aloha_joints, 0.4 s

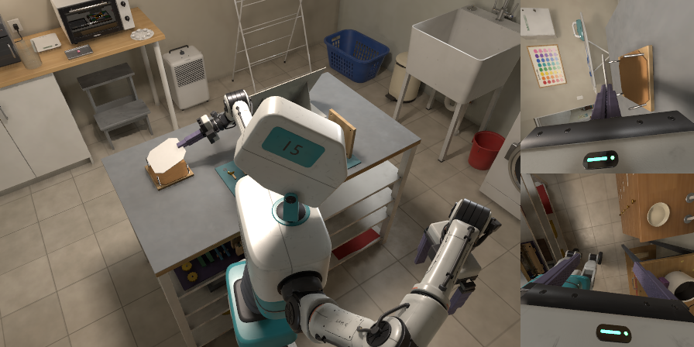R joints -16 138 46 100 140 -98 41, 360 -254 1238, 0 0 -100, 0 -100 0, 128. L joints 22 108 -109 66 -77 83 -128, -230 708 985, -94 -18 -31, 29 10 -95, 1. Torso joints 387. Base. Camera -120 -647 2132, 12 69 -72, 98 -21 -4
[0.386, 1.877, -1.895, 1.148, -1.351, 1.446, -2.226, 0.01, -0.277, 2.410, 0.809, 1.751, 2.436, -1.714, 0.717, 1.00, 0.387, 0.000, 0.000, 0.000]

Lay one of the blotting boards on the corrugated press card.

[0.385, 1.752, -2.008, 1.065, -1.260, 1.361, -2.216, 0.00, -0.277, 2.409, 0.809, 1.751, 2.436, -1.714, 0.717, 1.00, 0.387, 0.000, 0.000, 0.000]
